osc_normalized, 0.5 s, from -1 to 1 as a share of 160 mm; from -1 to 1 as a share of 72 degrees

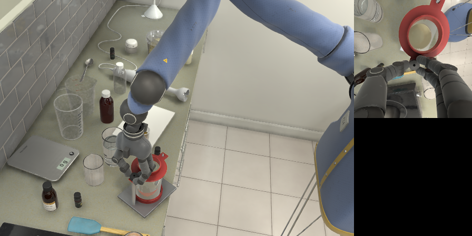R 760 121 1075, -1 0 -100, -97 24 1, 14, tips 0 -19 175, 15 17 177, -15 18 177. Base. Camera 559 892 2022, 8 -75 -66, -98 -18 8

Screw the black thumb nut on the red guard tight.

[-0.002, -0.003, -0.004, 0.005, 0.004, -0.211, 1.00, 0.000, 0.000, 0.000, 0.000, 0.000, 0.000, 0.000, 0.000, 0.000, 0.000, 0.000, 0.000]
